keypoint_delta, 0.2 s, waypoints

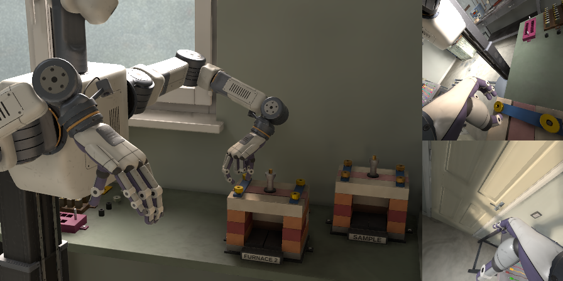R -137 405 939, 0 100 0, 91 0 -41, 96, tips 15 -12 123, 21 106 124, 4 106 125, -13 107 122, -28 104 102. L 87 662 1748, 0 100 0, 90 0 44, 41, tips 15 -19 125, 24 -75 125, 6 -74 125, -10 -40 66, -21 -39 59. Base. Camera 896, 0 30 95, 100 0 0

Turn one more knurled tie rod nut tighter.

R500500500t500500500 L503497513493499519508499481t500501500i500499500m500500500r500500500l500500500 B500500500
